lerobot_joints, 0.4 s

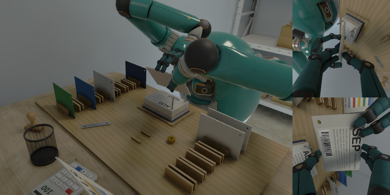R joints 151 39 -76 133 78 -102 124, 397 28 195, 81 5 -58, 59 -1 81, 99, tips 0 -59 146, 12 58 147, -12 58 147. L joints 119 70 -66 87 -23 91 73, 431 87 228, -51 -65 -56, 74 1 -68, 6, tips 0 11 145, 12 -12 147, -12 -13 147. Torso joints 375. Base. Camera 962 488 512, -62 -62 -48, -71 70 2
{"right_j1.pos": 151.5, "right_j2.pos": 39.1, "right_j3.pos": -76.0, "right_j4.pos": 132.9, "right_j5.pos": 77.5, "right_j6.pos": -102.3, "right_j7.pos": 124.4, "right_grip.pos": 79, "right_thumb_x.pos": 0.0, "right_thumb_y.pos": -58.6, "right_thumb_z.pos": 146.1, "right_index_x.pos": 11.5, "right_index_y.pos": 57.7, "right_index_z.pos": 147.0, "right_middle_x.pos": -11.5, "right_middle_y.pos": 57.9, "right_middle_z.pos": 147.2, "left_j1.pos": 118.7, "left_j2.pos": 69.8, "left_j3.pos": -65.6, "left_j4.pos": 87.5, "left_j5.pos": -23.2, "left_j6.pos": 91.5, "left_j7.pos": 72.8, "left_grip.pos": 5, "left_thumb_x.pos": 0.0, "left_thumb_y.pos": 11.0, "left_thumb_z.pos": 145.1, "left_index_x.pos": 11.5, "left_index_y.pos": -12.0, "left_index_z.pos": 146.6, "left_middle_x.pos": -11.5, "left_middle_y.pos": -12.6, "left_middle_z.pos": 146.6, "t1.pos": 375.3, "forward.pos": 0.0, "left.pos": 0.0, "turn_left.pos": 0.0}

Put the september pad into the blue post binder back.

{"right_j1.pos": 149.4, "right_j2.pos": 43.5, "right_j3.pos": -72.7, "right_j4.pos": 132.4, "right_j5.pos": 86.5, "right_j6.pos": -98.8, "right_j7.pos": 120.5, "right_grip.pos": 67, "right_thumb_x.pos": 0.0, "right_thumb_y.pos": -37.8, "right_thumb_z.pos": 146.3, "right_index_x.pos": 11.5, "right_index_y.pos": 40.2, "right_index_z.pos": 148.0, "right_middle_x.pos": -11.5, "right_middle_y.pos": 41.6, "right_middle_z.pos": 148.2, "left_j1.pos": 122.3, "left_j2.pos": 72.3, "left_j3.pos": -65.2, "left_j4.pos": 86.4, "left_j5.pos": -27.6, "left_j6.pos": 98.1, "left_j7.pos": 71.9, "left_grip.pos": 23, "left_thumb_x.pos": 0.0, "left_thumb_y.pos": 27.0, "left_thumb_z.pos": 145.1, "left_index_x.pos": 11.5, "left_index_y.pos": -25.9, "left_index_z.pos": 146.5, "left_middle_x.pos": -11.5, "left_middle_y.pos": -25.4, "left_middle_z.pos": 146.5, "t1.pos": 374.4, "forward.pos": 0.0, "left.pos": 0.0, "turn_left.pos": 0.0}
